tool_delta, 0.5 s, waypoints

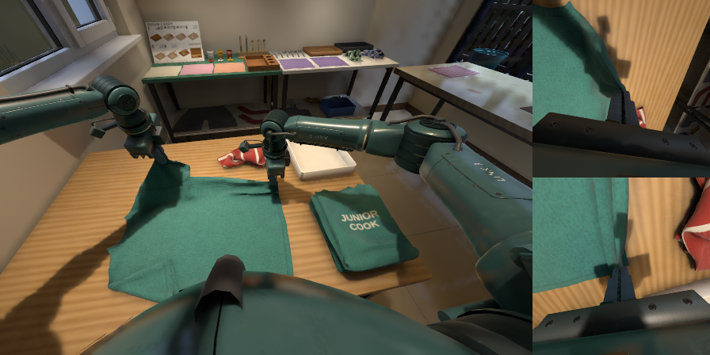R 21 456 425, -1 100 5, -10 -5 99, 2. L -305 364 429, -3 97 23, -4 -23 97, 3. Base. Head -10 46. Camera 1311, 0 72 69, 100 0 0

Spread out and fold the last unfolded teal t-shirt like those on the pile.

R499472494480502501498 L495422471505499511499 B500500500
